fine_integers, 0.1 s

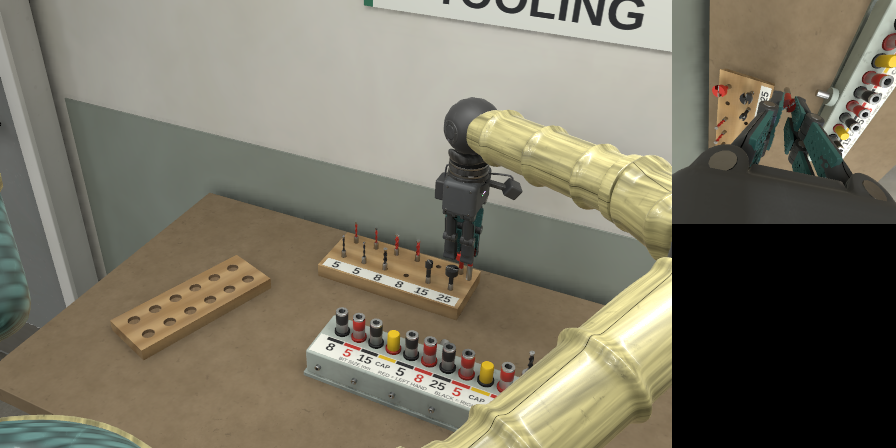R 757 -498 185, 1 0 -100, -86 52 -1, 13. Base. Camera -268 -241 942, 83 -4 -56, -5 -100 -2
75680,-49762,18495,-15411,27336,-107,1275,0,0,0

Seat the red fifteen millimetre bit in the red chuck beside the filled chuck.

70387,-50426,19228,-15457,27414,-3,0,-2,1,-3
